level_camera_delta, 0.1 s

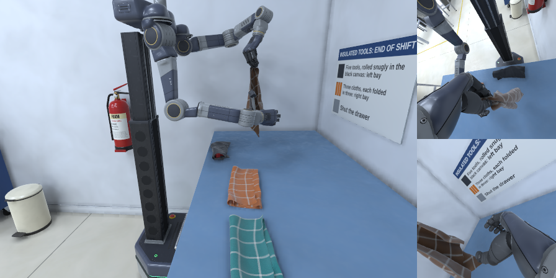R 279 222 1094, 7 21 98, 100 0 -7, 60, tips 15 10 124, 21 84 125, 4 84 125, -13 85 122, -27 87 110. L 236 -15 1216, 28 95 13, 87 -31 38, 0, tips 13 -41 125, 22 -51 126, 3 -48 126, -13 -47 121, -28 -48 109. Base. Camera 1282, -1 30 95, 100 4 0

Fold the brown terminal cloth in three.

R500499504500500500499t500500500i500500500m500500500r500499500l500499500 L500500500t504480492i497512495m501505497 B500500500
